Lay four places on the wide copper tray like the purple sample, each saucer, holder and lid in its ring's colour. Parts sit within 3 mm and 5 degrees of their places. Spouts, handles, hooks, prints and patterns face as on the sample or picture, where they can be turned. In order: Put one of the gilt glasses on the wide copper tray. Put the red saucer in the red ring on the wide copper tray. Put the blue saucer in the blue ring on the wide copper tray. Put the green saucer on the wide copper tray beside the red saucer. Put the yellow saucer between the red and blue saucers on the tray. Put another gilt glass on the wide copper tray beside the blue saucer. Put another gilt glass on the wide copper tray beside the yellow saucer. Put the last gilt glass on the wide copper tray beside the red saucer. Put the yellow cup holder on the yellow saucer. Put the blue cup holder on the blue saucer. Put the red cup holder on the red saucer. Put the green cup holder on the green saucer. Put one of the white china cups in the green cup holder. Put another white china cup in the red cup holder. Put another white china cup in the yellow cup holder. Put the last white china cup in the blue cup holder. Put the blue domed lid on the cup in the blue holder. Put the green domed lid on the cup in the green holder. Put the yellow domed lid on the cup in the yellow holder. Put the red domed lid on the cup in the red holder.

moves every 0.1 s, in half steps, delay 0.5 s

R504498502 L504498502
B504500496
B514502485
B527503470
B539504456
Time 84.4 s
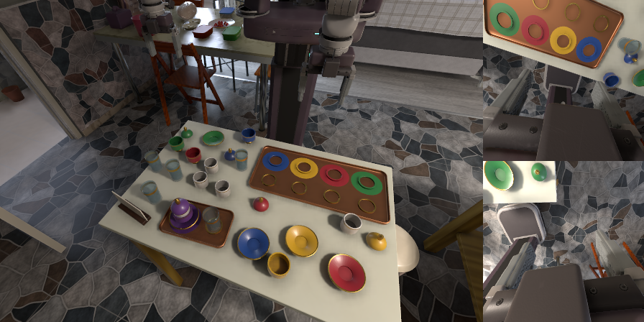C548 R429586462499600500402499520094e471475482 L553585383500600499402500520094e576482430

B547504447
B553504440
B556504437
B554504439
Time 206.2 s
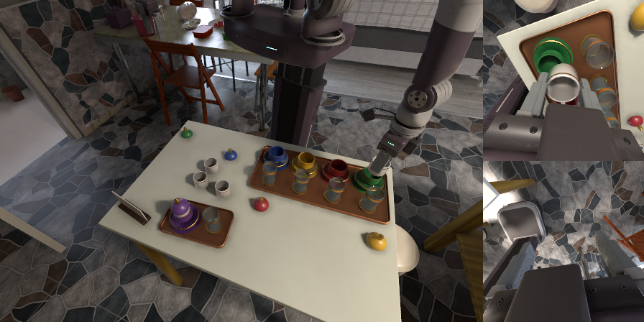C548 R406586513499600500430499572094e452476507 L602626360500600499426499433047e590503378

L499516502
L501530503
L502532501
L500528500
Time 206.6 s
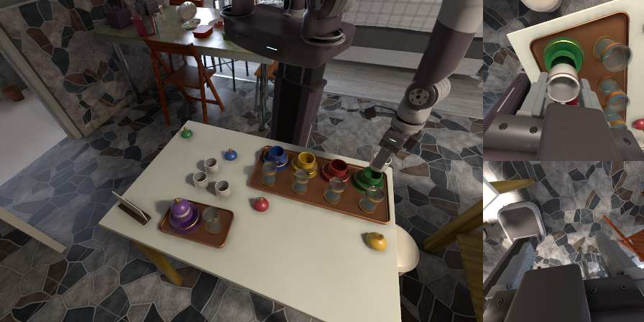C548 R406586513499600500430499572094e452476507 L605627364500600499427499431047e594504381

L499528502
L499530502
L499528502
L500522500500500500500
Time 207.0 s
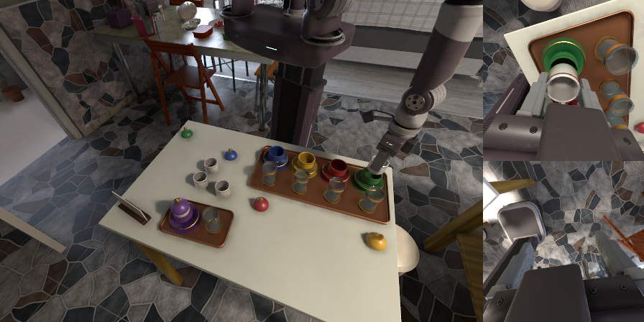C548 R406586513499600500430499572094e452476507 L605632364500600500427500431047e595507379

L500512500
hold
hold
L499500502500500500519
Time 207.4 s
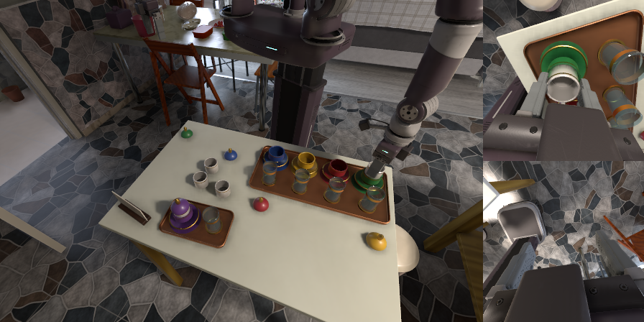C548 R406586513499600500430499572094e452476507 L604639364500600500427500431047e596513377

hold
hold
hold
hold
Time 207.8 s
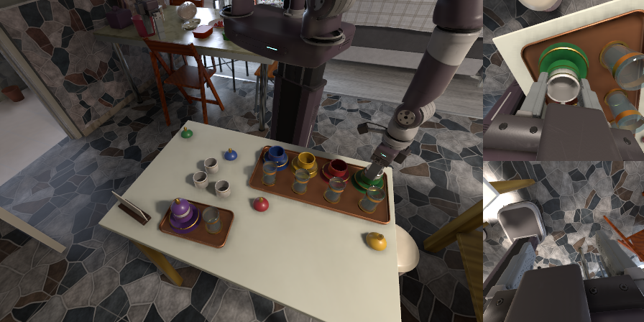C548 R406586513499600500430499572094e452476507 L605641364500600500427500431047e596516377

hold
L498476499500502500500
L489458499500506500500
L456460498500516500500
L419472497500526500500
L400486494500530500500
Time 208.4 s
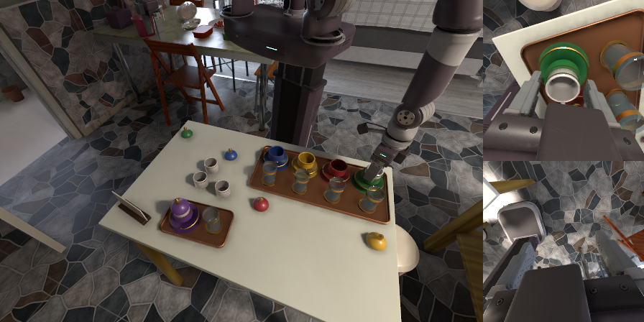C548 R406586513499600500430499572094e452476507 L604641364500600500427500431066e596516377

L394494493500532500500
L393498495502532501500
L395498494502532501500
L395498494500534500500
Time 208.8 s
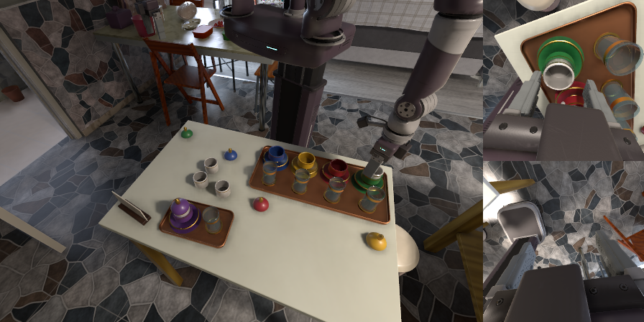C548 R406585513499600500430499572094e452476507 L600635364500600500423500436066e592510377

L394498493500534500500
L393498490500534500500
L394498488500532500500
L394496488500532500500
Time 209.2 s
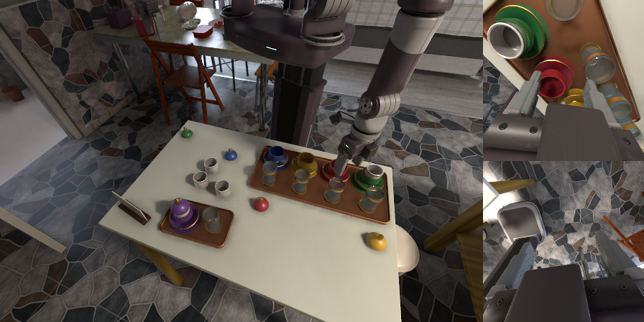C548 R406586513499600500430499572094e452476507 L577633362500600500410500456066e575507372

L393496490500534500500
L393498490499534502500
L392500492499532502500
L392500492499532502500
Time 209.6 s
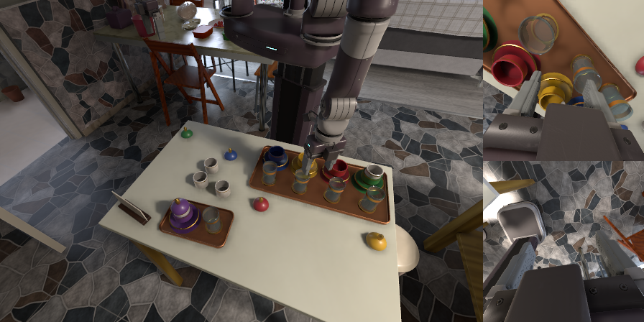C548 R406586513499600500430499572094e452476507 L556633361500600500403500477066e554507369

L392498492501534503500
L394498493501534503500
L392500492501532503500
L394502493501532503500
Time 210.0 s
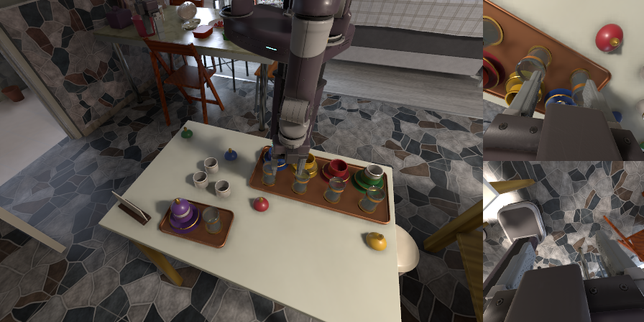C548 R405586513499600500430499572094e452476507 L529633359501600500400501505066e535508373

L403506493499530502500
L427514494499524502500
L454520497501518503500
L480514499
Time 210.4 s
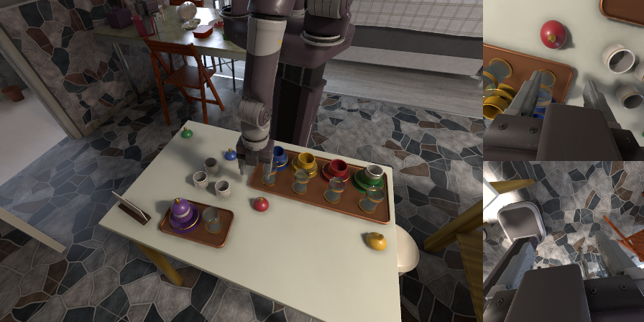C548 R405586513499600500430499572094e452476507 L505632357501600500404501529066e520511378

L496504500
hold
hold
hold
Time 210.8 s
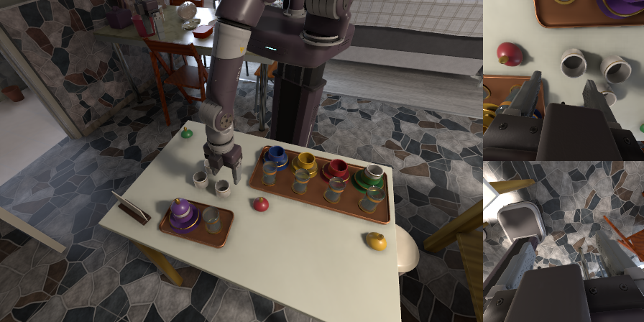C548 R405586513499600500430499571094e452476507 L485634356501600500413501549066e509517382

hold
L503500499
hold
hold
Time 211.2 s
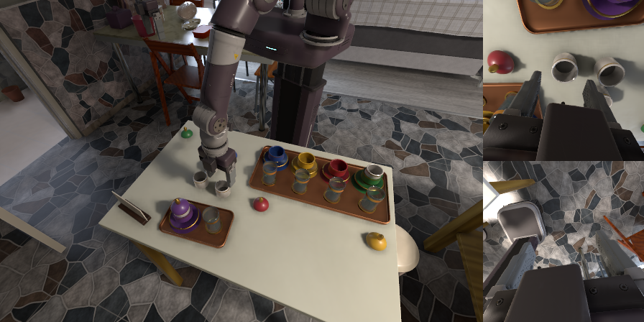C548 R405586513499600500430499572094e452476507 L482636356500600500415500552066e508520382

L503498499
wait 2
L499522502
L496544503
L499546502
L500538500
